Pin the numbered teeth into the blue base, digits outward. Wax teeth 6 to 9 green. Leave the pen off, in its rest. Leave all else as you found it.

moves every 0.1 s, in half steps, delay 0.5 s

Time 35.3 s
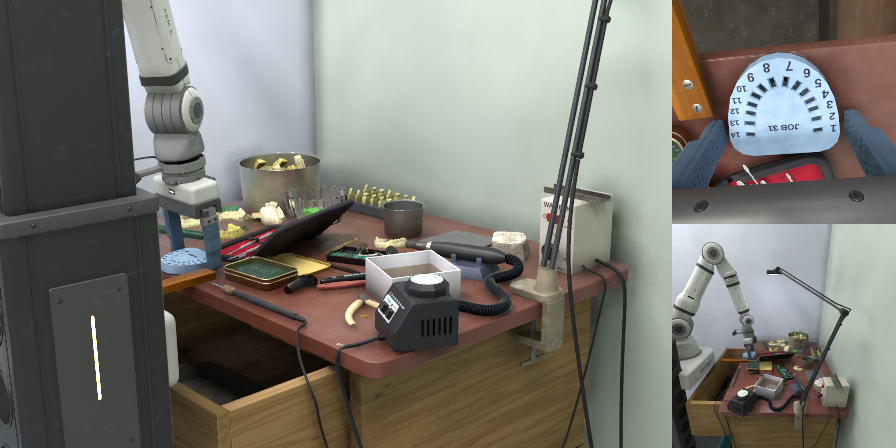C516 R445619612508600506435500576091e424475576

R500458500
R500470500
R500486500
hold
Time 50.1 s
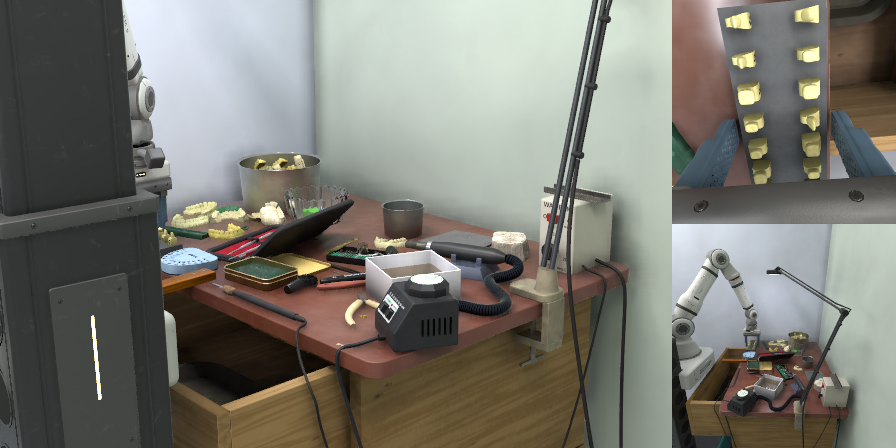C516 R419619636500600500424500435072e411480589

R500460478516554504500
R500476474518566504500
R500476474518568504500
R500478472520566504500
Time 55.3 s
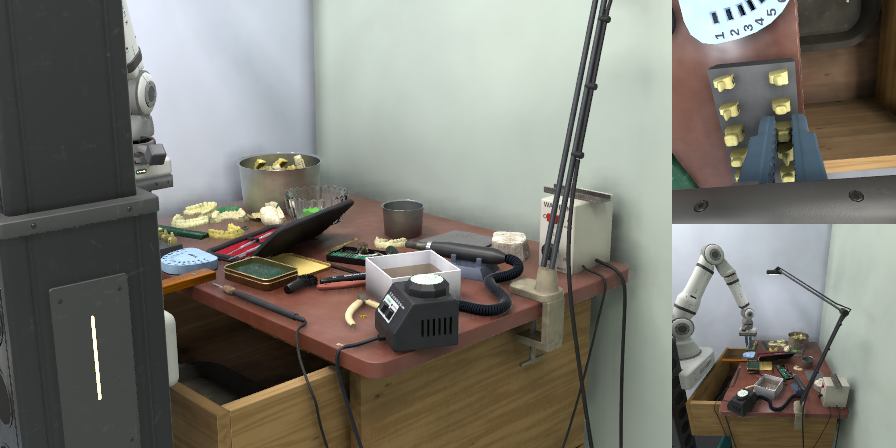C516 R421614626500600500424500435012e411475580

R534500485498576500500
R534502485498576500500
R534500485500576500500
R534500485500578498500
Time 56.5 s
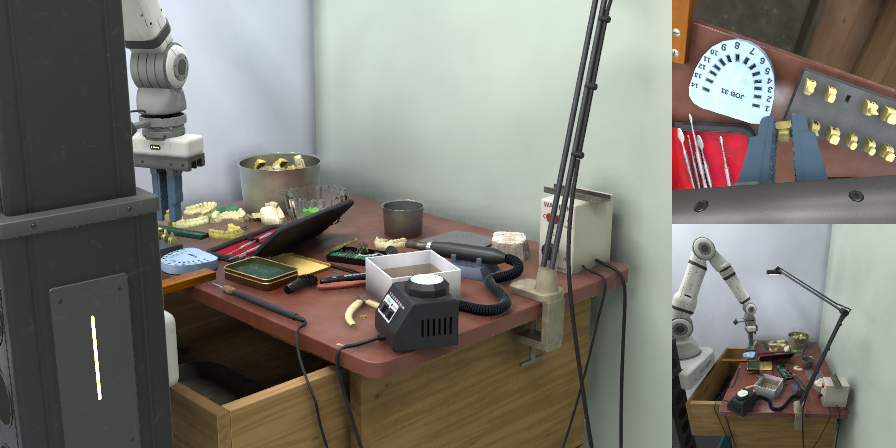C516 R436605619500600500412500548012e415471569

hold
hold
R498510500
R498520500500502500500
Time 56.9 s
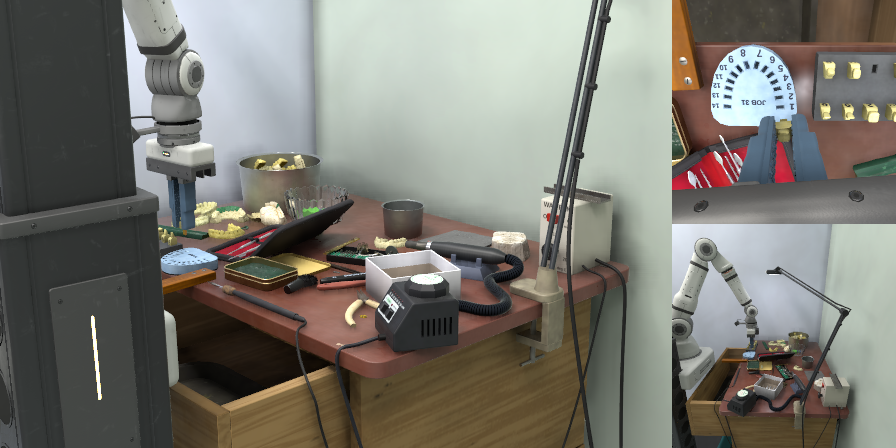C516 R441607616500600500428500569012e418472570

R498524500
R498520500
R498516498
R498512498
R500508500
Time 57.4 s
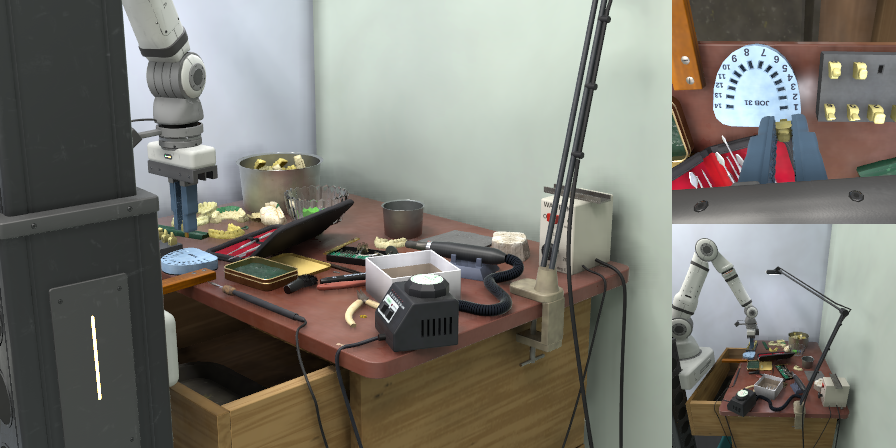C516 R441609616500600500428500569012e420473572

R502506502
hold
R502504500
R502506500
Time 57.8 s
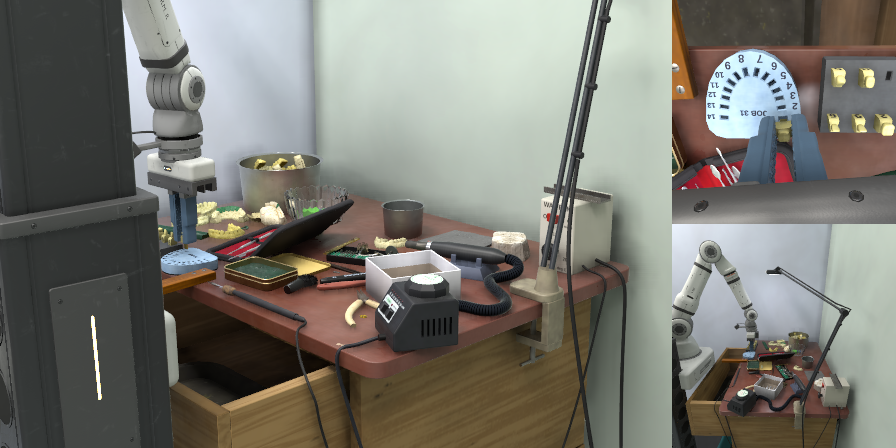C516 R441613616500600500428500570012e421474574

R500508500
R498510500
R498508500
hold
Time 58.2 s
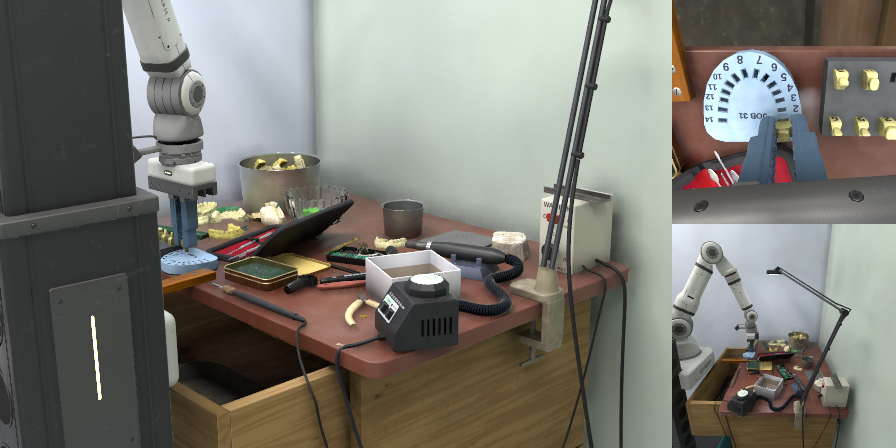C516 R441614616500600500428500570012e421475575

hold
R500504500500500500510
R500504500500500500506
hold
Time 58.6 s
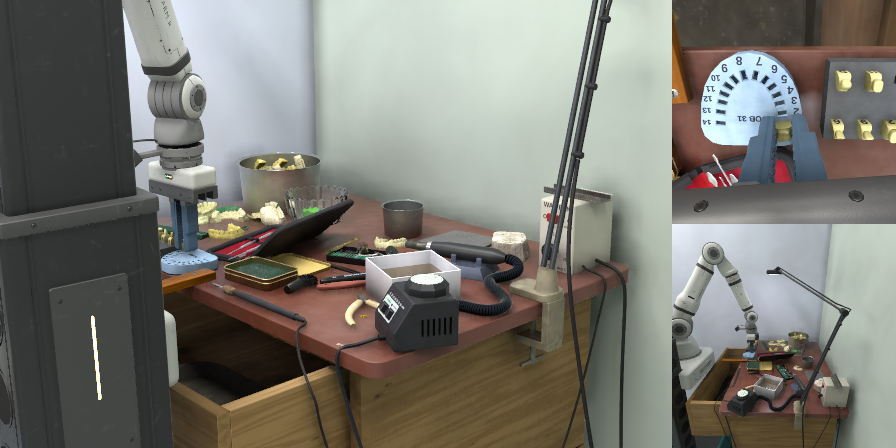C516 R441616616500600500428500570012e422475577

hold
R502490500
R500476500
R498462502500490500500
R494456508500476500500
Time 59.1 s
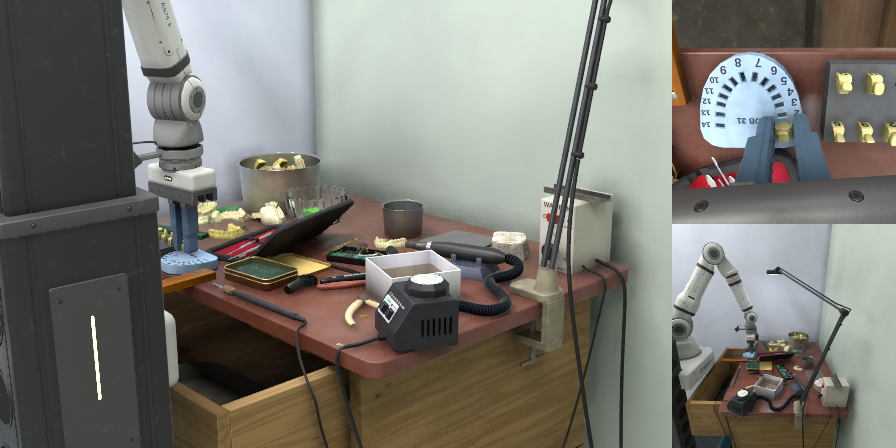C516 R441616616500600500428500570019e422476577

R488464514500456500503
R482482520500440500500
R480494522500428500500
R482500524500426500500
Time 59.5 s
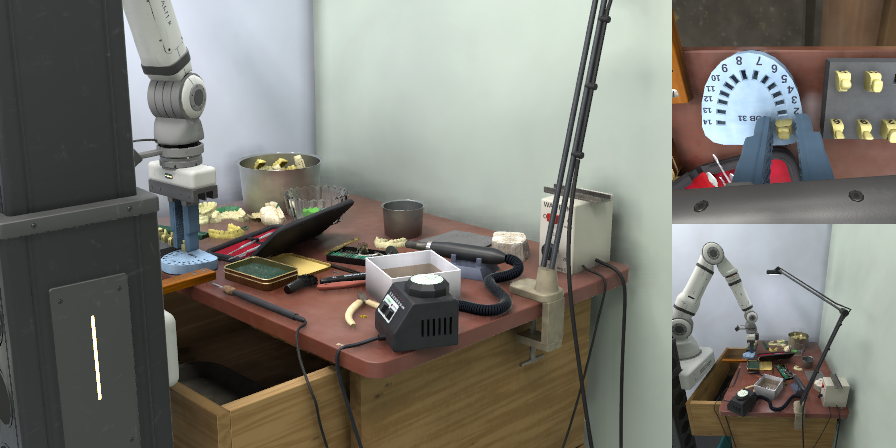C516 R441613616500600500428500569018e420474574

R480500524500424500500
R480500524500424500500
R480500524500424500500
R480500524500426500500
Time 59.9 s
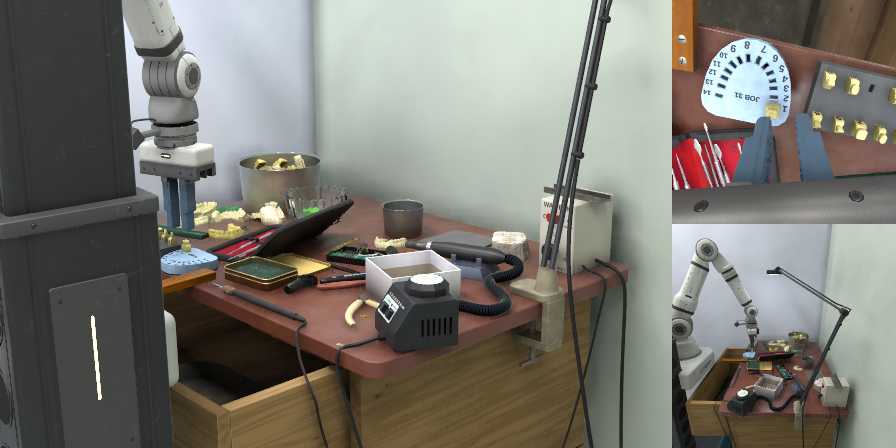C516 R439608619500600500412500547020e418472571

R480502522500428500500
R482502522500430500500
R484504520500446500500
R486510516500468500500
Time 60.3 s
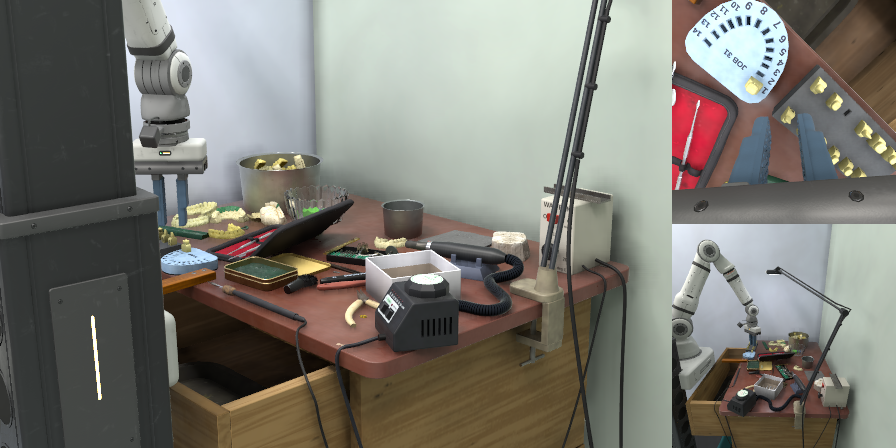C516 R435608624500600500400500496021e416473574

R490512512500486500500
hold
hold
hold
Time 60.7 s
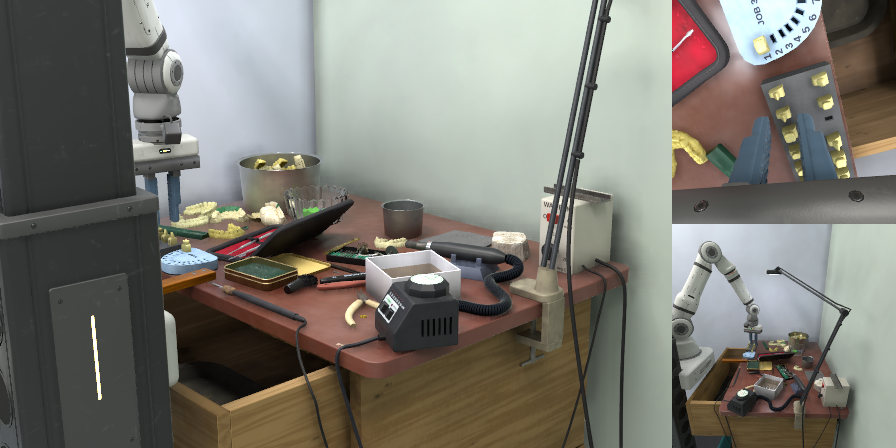C516 R431608629500600500418500443021e414474577

hold
R500508498
R500516498
R500522498
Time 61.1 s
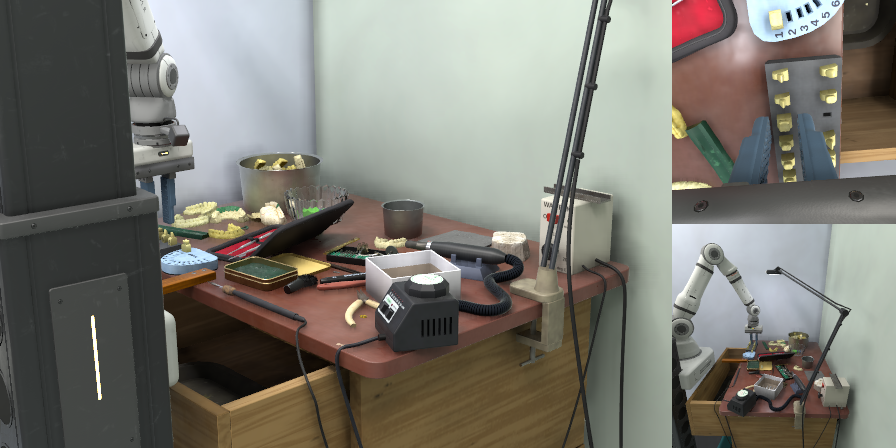C516 R429610631500600500424500435021e414475580

R500524500
R500520500
R500512500
hold
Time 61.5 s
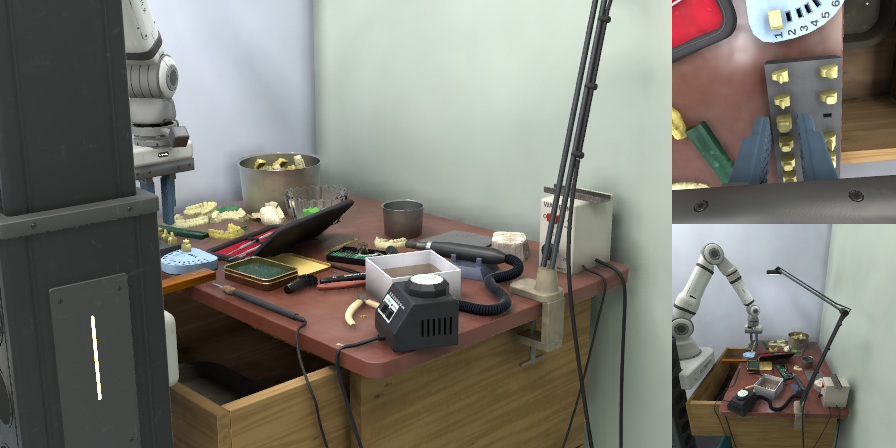C516 R429610631500600500424500435021e414476580

hold
R500500500500500500479
hold
hold
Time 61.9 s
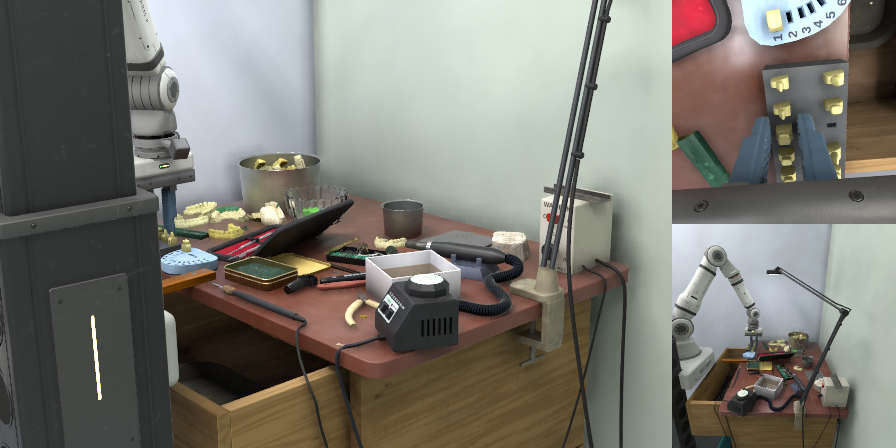C516 R429615631500600500424500435021e415478583

hold
hold
hold
R500484500
R500468500500502500500
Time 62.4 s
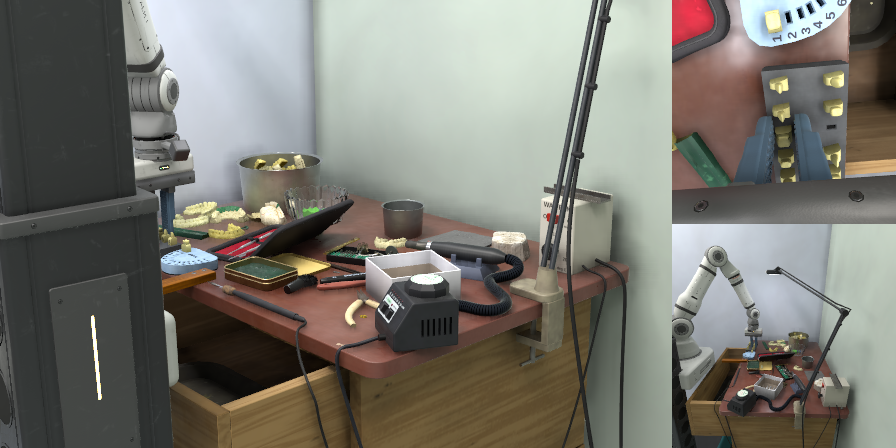C516 R429615631500600500424500435012e415478584

R502450494500512500500
R506444490500526500500
R508460480500546500500
R510484472500564500500
R511500466500574500500
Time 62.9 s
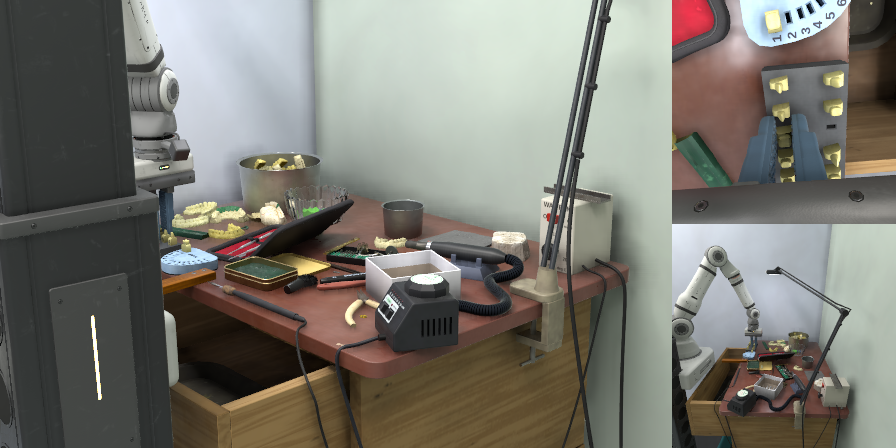C516 R429614631500600500424500435012e415477583

R513500468500576500500
R511500466500574500500
R511500468500574500500
R511500466498574500500
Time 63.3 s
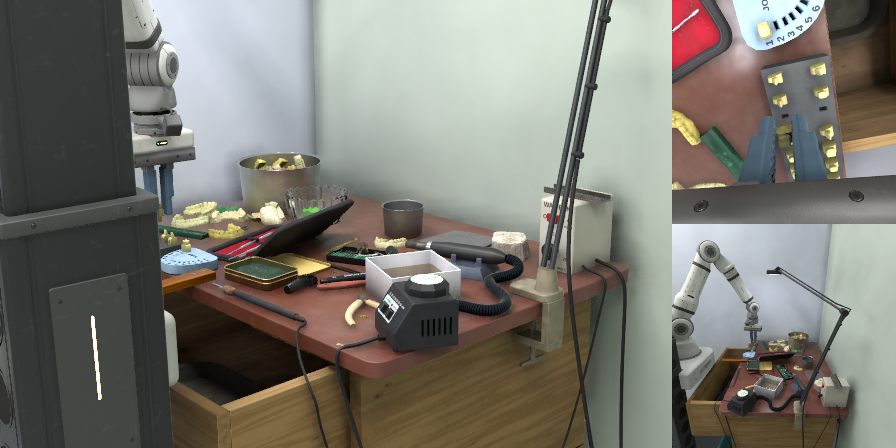C516 R430604628500600500411500455012e413472573

R511500468498574500500
R511502470500572500500
R510502472500564500500
R508512474500542500500
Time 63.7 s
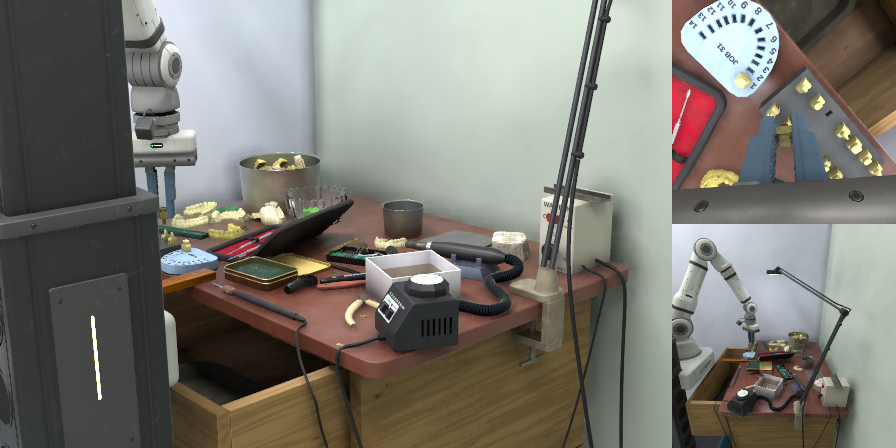C516 R432605622500600500400500499012e414471570

R508520476
R506516486
R502504494500500500500
hold
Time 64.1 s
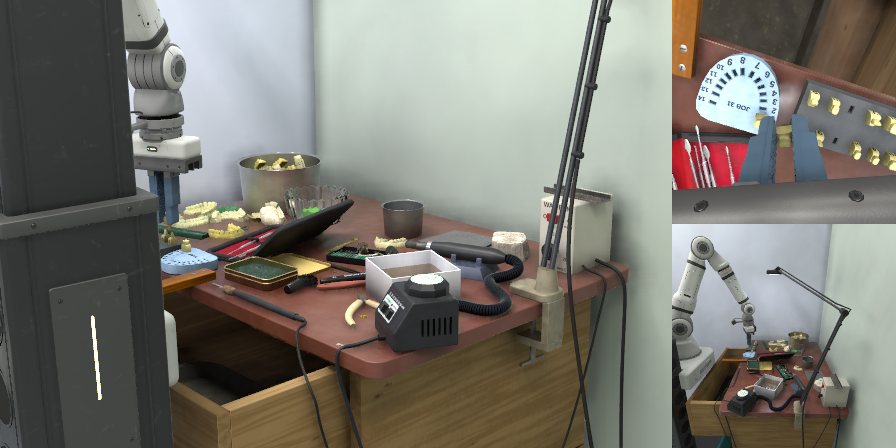C516 R435605615500600500413500549012e415470567

R500500500
R502502500
R504510504
R508518510
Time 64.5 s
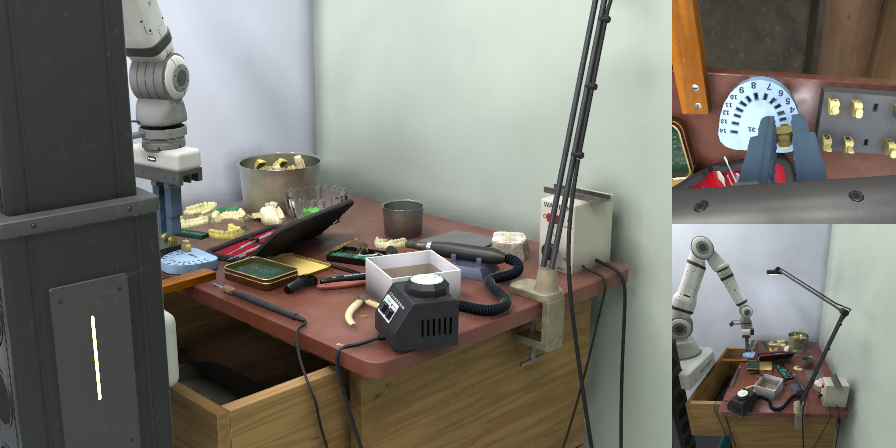C516 R436608611500600500424500564012e416470567

R510524514
R510522514
R506516508
R504512504
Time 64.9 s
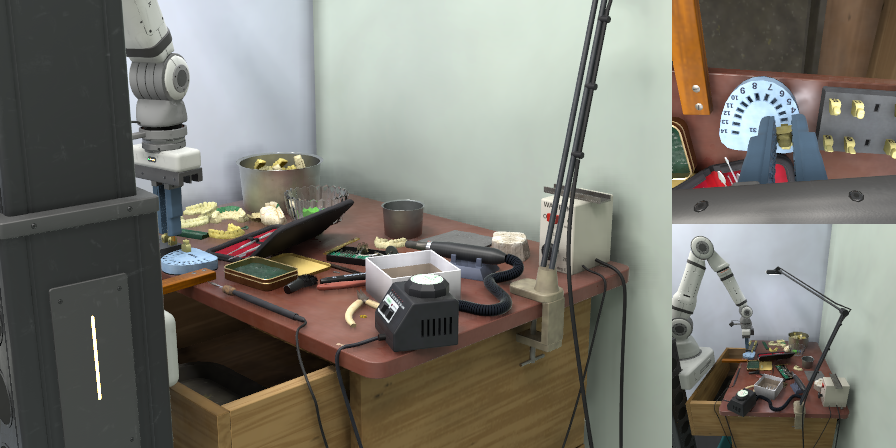C516 R436608611500600500424500565012e416470567

R502508502
R502506500
R502504500
R502504500
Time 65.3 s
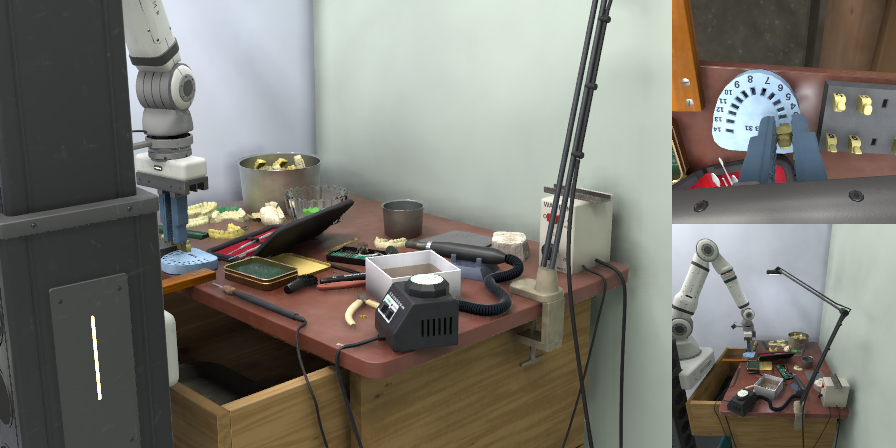C516 R438612613500600500424500565012e419473573

R500506500
R500508500
R498508500
R498508500
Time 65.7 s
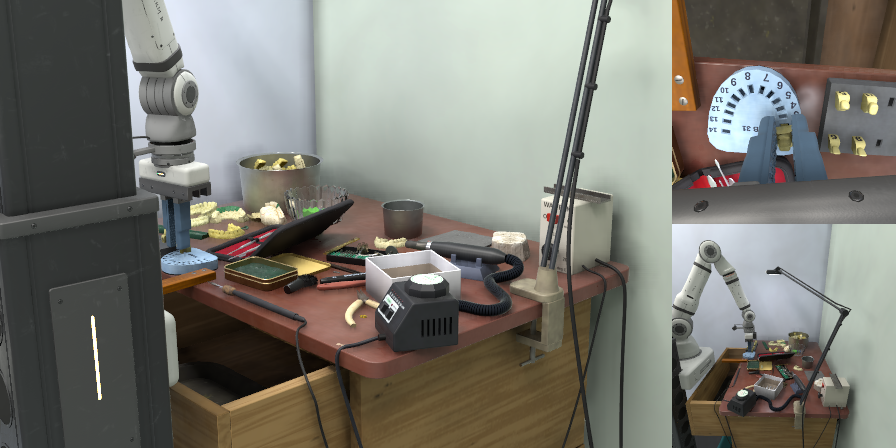C516 R439614613500600500424500565012e420474574

hold
hold
R500504500500500500510
R500504500500500500506
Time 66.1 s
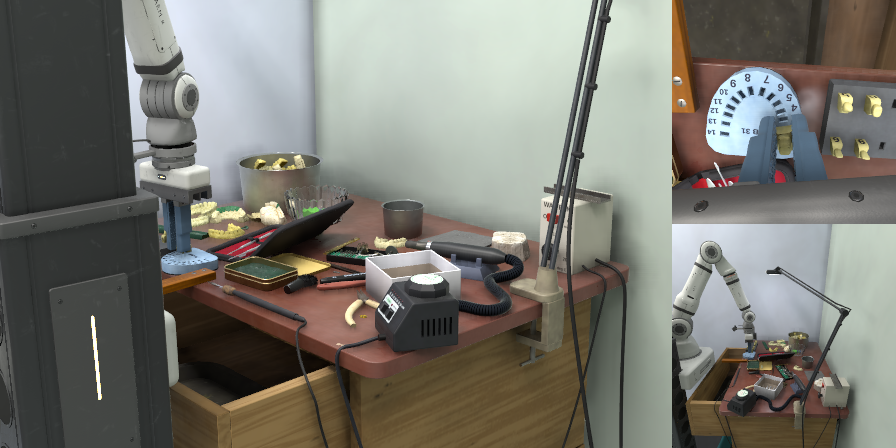C516 R439615613500600500424500565012e421474575

hold
hold
R500496500
R500484500
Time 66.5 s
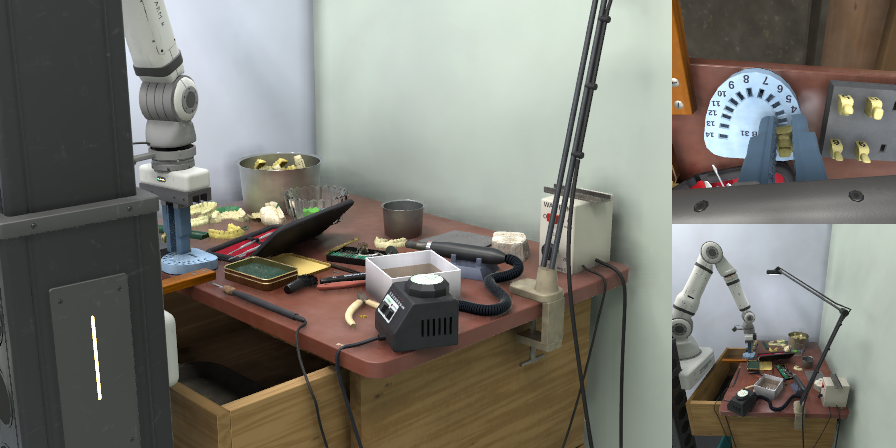C516 R439616614500600500424500564012e421475575

R498470502500498500500
R490458508500486500500
R480458516500470500503
R468472527500450500500
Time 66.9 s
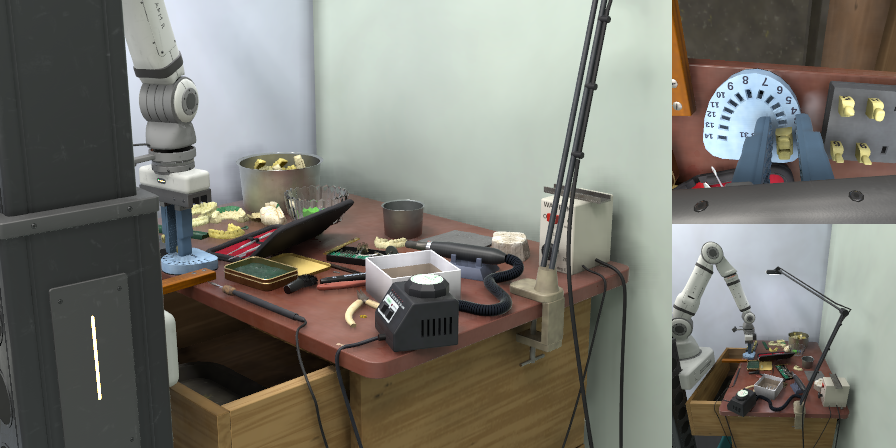C516 R439616613500600500424500564018e421475576

R461490535500436500500
R455498539500428500500
R455500539500426500500
R455500539500428500500
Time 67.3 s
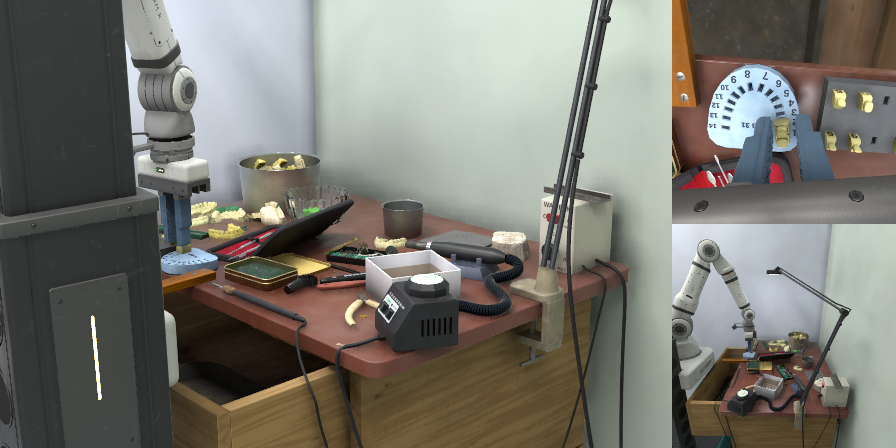C516 R438611614500600500421500562018e418472572

R455502539500428500500
R455500539500428500500
R455500539500428502500
R459500537500432502500
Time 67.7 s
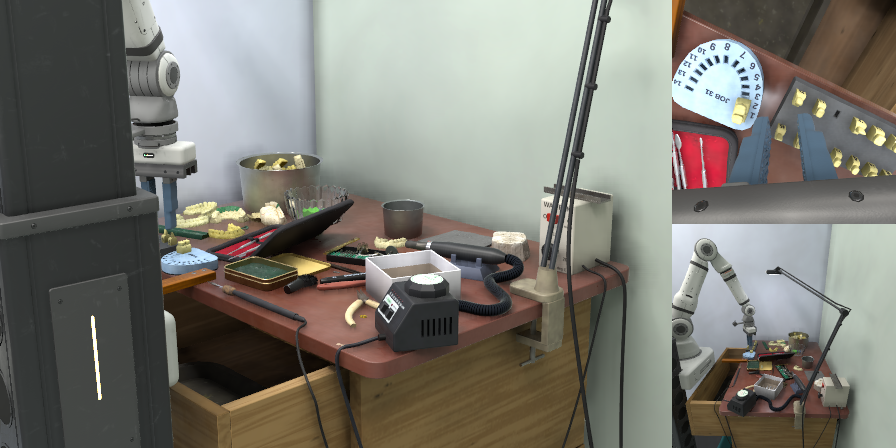C516 R429607621500600500402500518021e413472573

R463502533500440500500
R470506525500460500500
R478512518500480500500
R488510510
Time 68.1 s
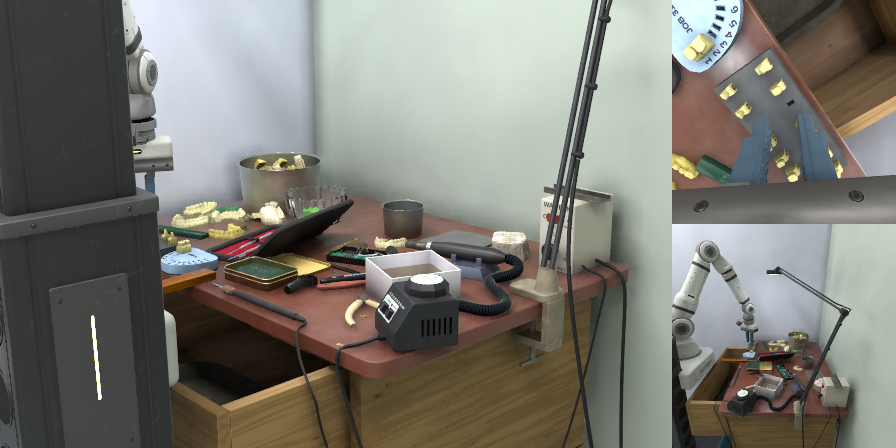C516 R421608628501600500403501474021e410473576

hold
hold
hold
R502510500500498500500
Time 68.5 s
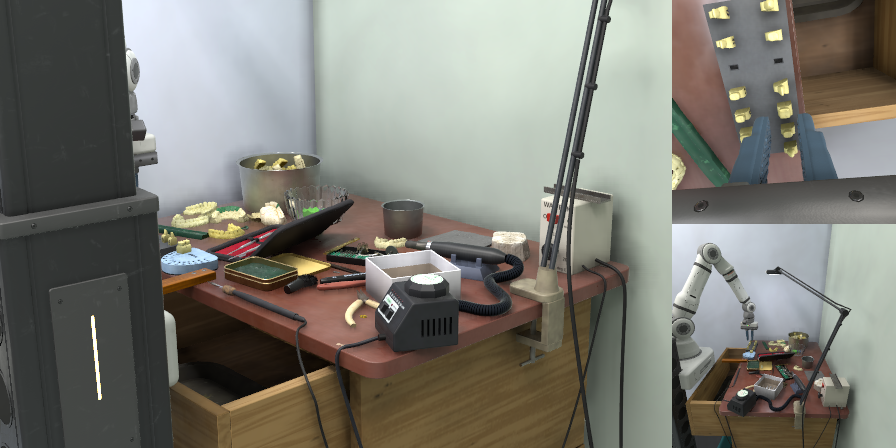C516 R413608635500600500423500436021e406476581

R502518498
R502524498
R500522500
R500518500
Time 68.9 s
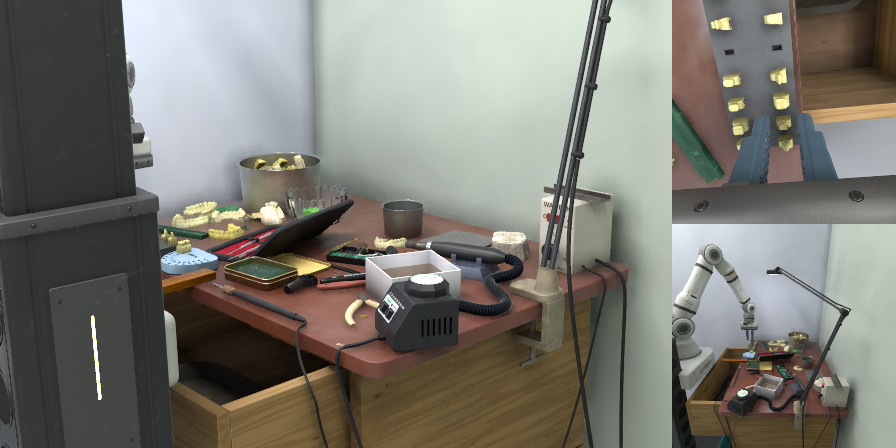C516 R412609636500600500424500435021e406476582

R500512500
R500506500
hold
hold
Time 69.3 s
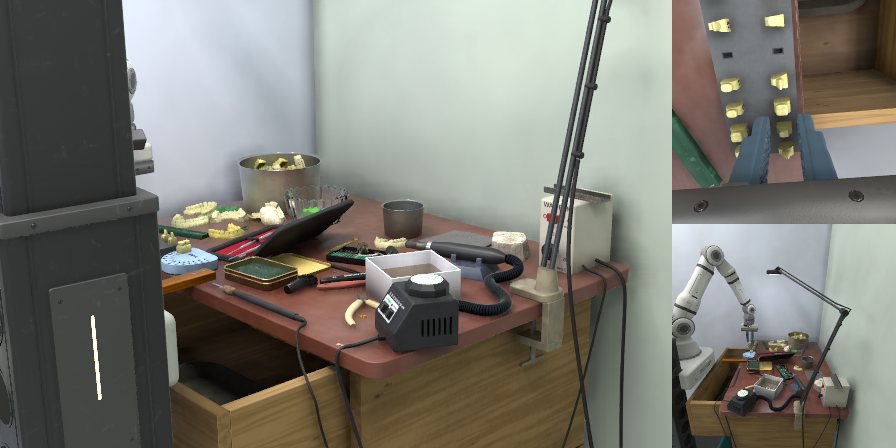C516 R412613636500600500424500435021e406478585

R500500500500500500479
hold
hold
hold
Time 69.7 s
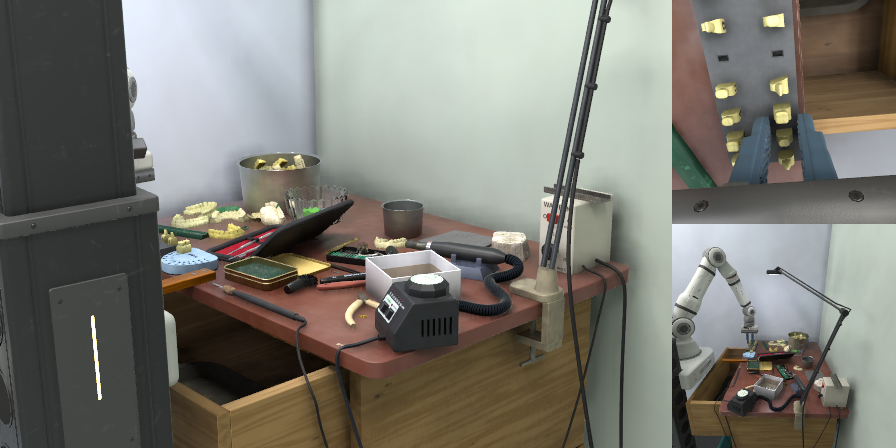C516 R412615636500600500424500435021e407479587

hold
hold
hold
hold
R500484500
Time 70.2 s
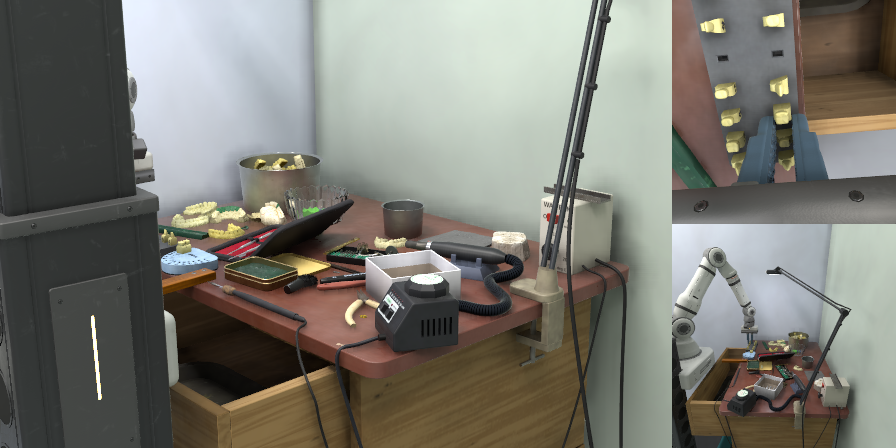C516 R412615636500600500424500435012e407479587

R502468498500502500500
R506450494502510500500
R512444484502522502500
R523458470502542502500
R533482457502560502500
R539498453504570502500
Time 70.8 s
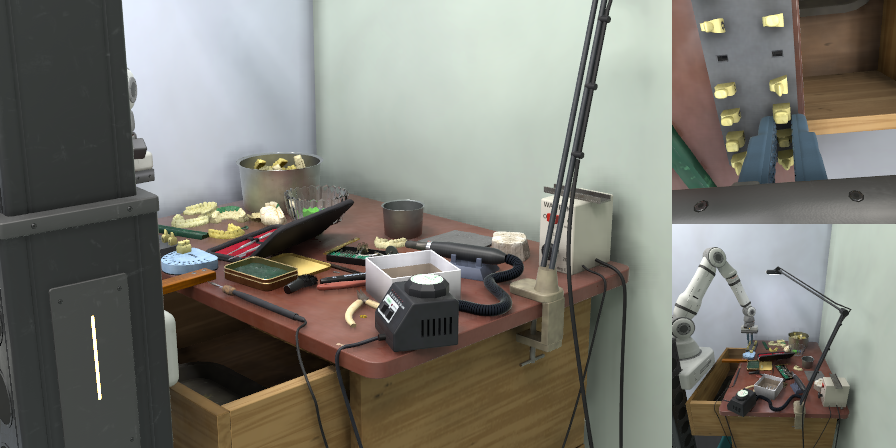C516 R412615636500600500424500435012e406478586

R539500451504572502500
R539500449504570500500
R539500449504570500500
R539500449504572498500
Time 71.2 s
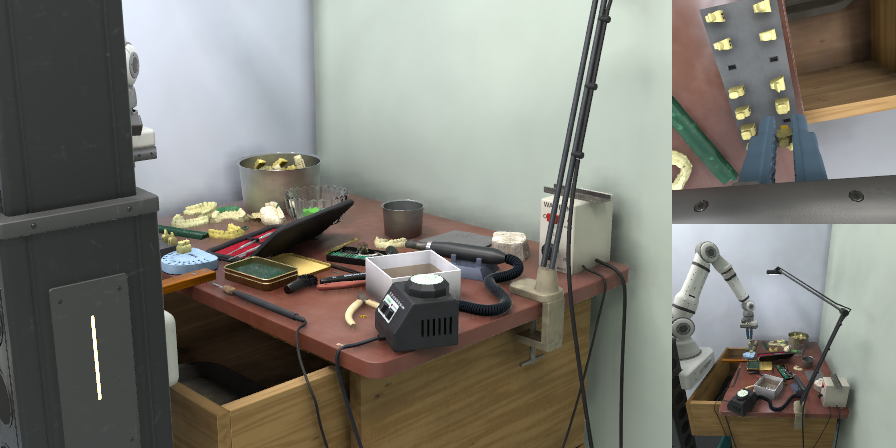C516 R415604632499600501412500452012e408472574

R539500449504572498500
R537502453504566498500
R535508457504556498500
R527514466502534498500
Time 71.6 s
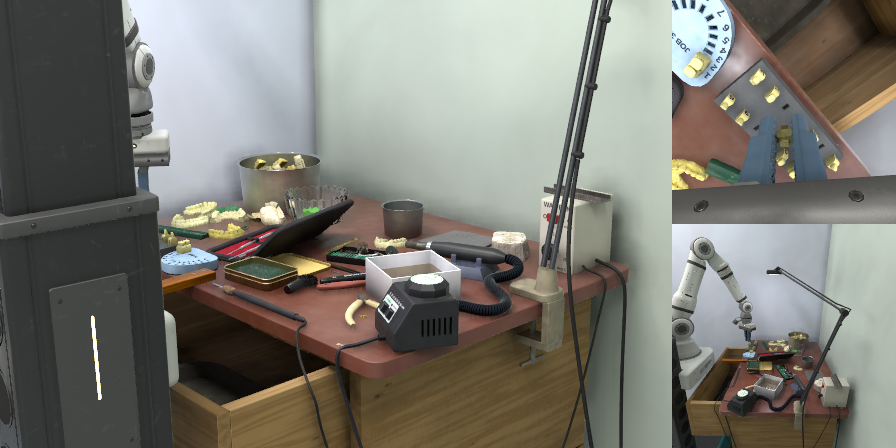C516 R423604623500600504400500494012e410470569

R520520476
R510514488500502500500
R504506496
hold
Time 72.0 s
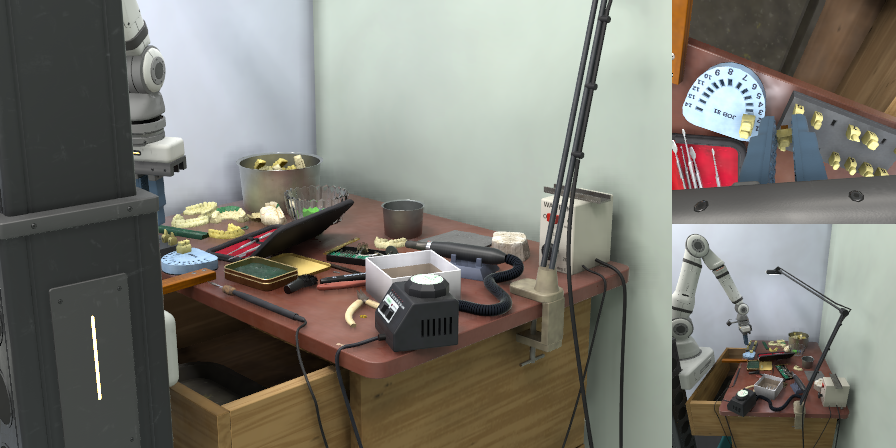C516 R431605612504600507412500547012e412468562

hold
R504510508
R508520514
R512526518
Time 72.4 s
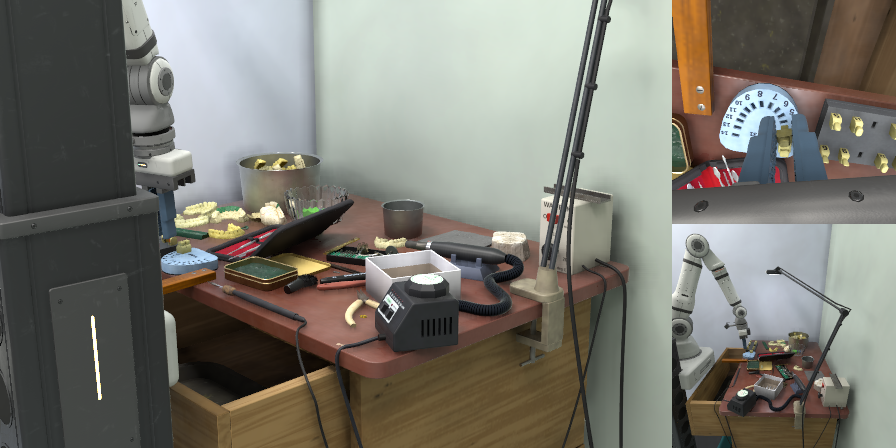C516 R435608608505600508417500556012e414468562

R512522518
R508516512
R504512506
R500506502
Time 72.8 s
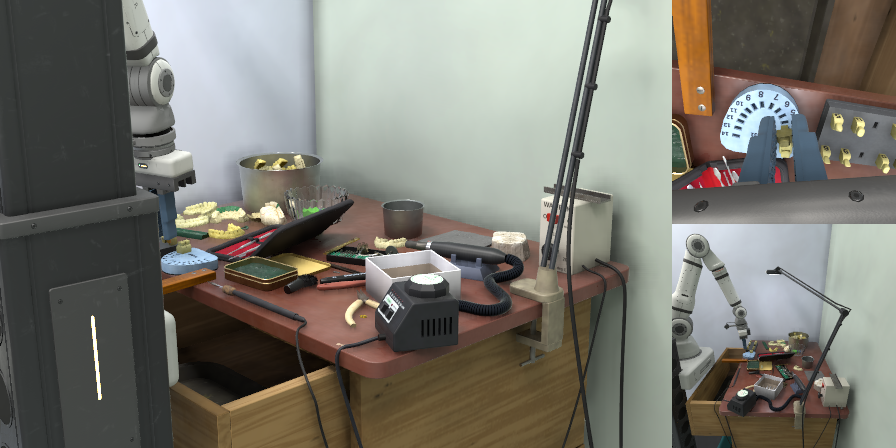C516 R435609608505600508417500556012e415469565

R500504498
R500504498
R500506498498500500500
R500506500494500502500
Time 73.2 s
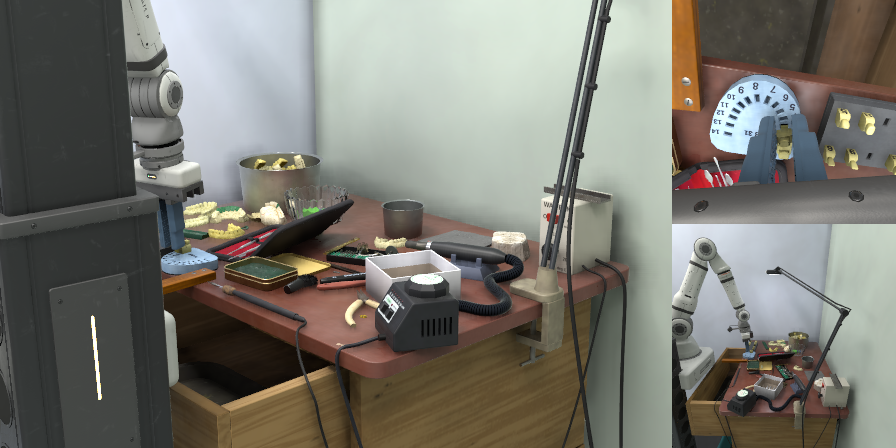C516 R437613611505600507417500556012e418472570

R500508500490500506500
R500508502490500506500
R500508502494500506500
hold
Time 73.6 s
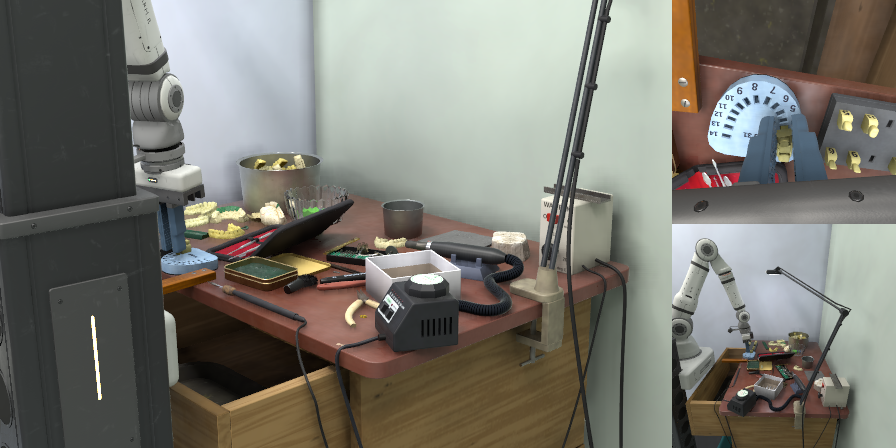C516 R437615611505600508417500556012e418472571

hold
hold
R500504500498500500510
R500504500498500500506
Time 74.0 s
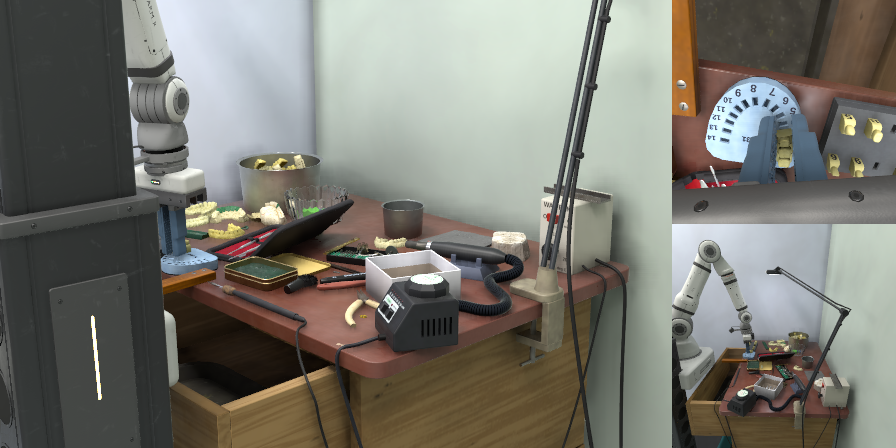C516 R437616611502600502417500556012e419474574

hold
hold
R500490500
R500474500
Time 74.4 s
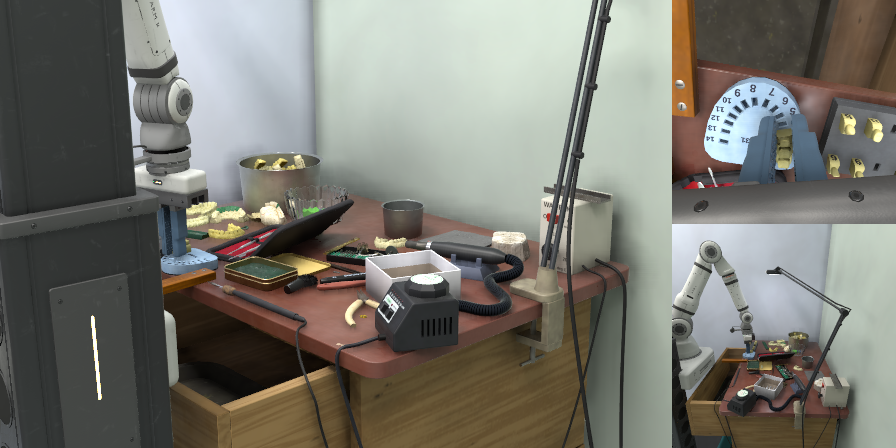C516 R437616611501600501417500556012e420474574

R496460508502490500500
R490456520500472500500
R483464534500450500503
R475482546500434500500
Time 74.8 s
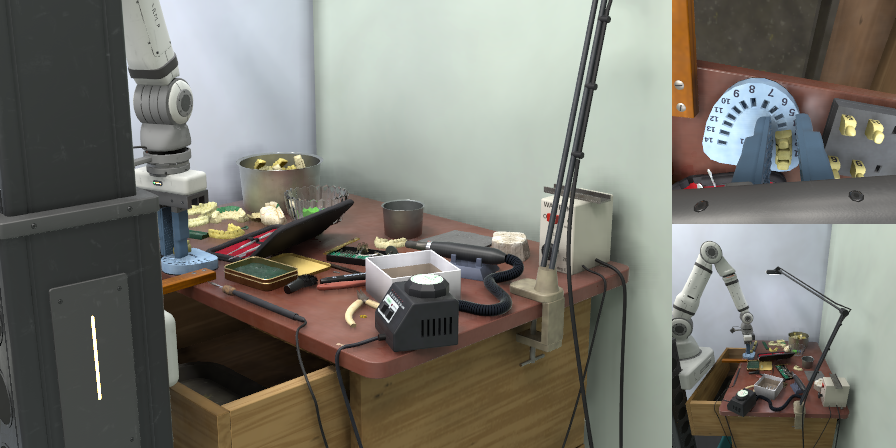C516 R437616611501600500417500556018e420474575

R471496553500424500500
R471502555498422500500
R473500554498422500500
R473500554500422500500
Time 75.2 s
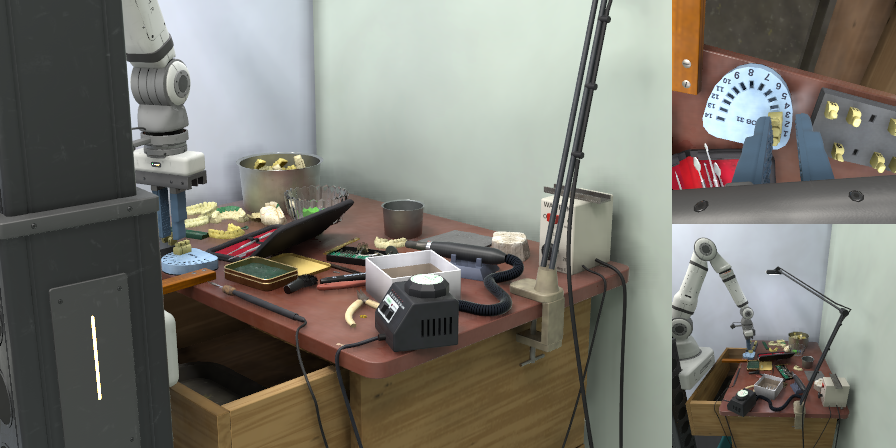C516 R436609614501600501411500545018e417471570

R471500553500422500500
R473502550500426500500
R477504542500442500500
R483510532500464500500
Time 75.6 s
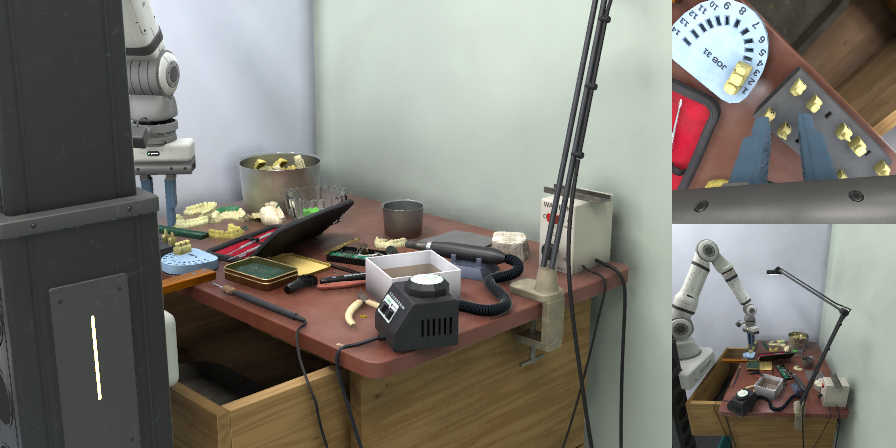C516 R430608626500600500401500487021e414473575

R488512518500484502500
R496508508
R500502502502500500500
hold
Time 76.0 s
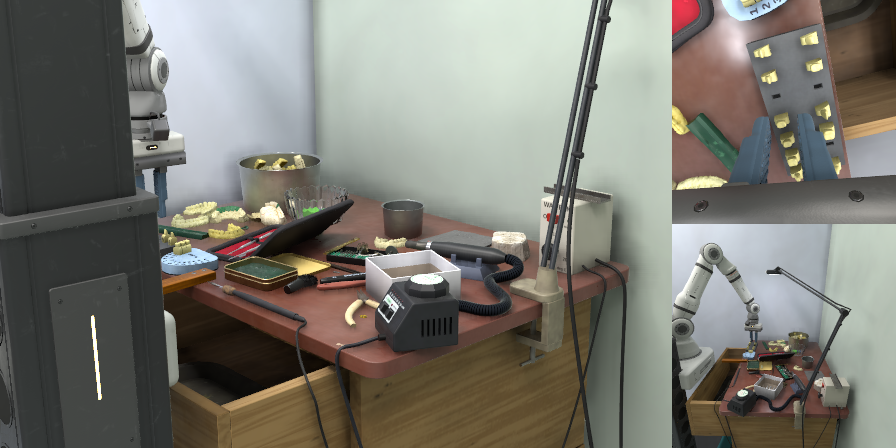C516 R425608635501600500417500444021e412475580

R500500500500500500500
R502504500
R502510498
R500518496
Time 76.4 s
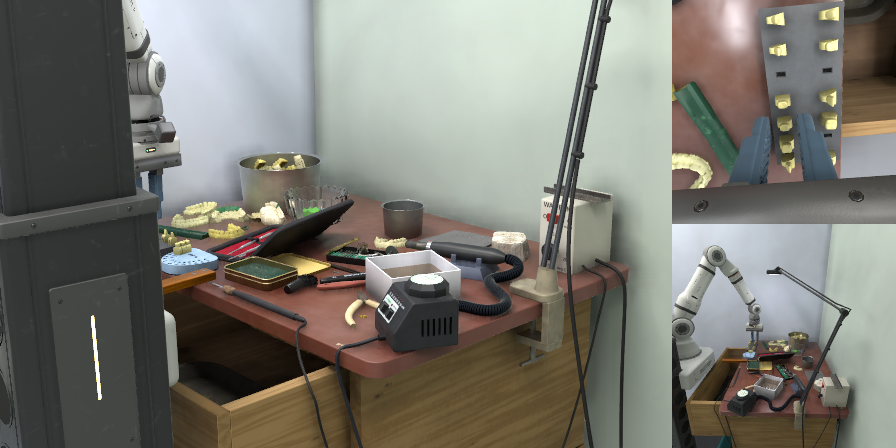C516 R423610639500600500424500435021e411477584

R500522498
R500522500
R500516500
R500508500
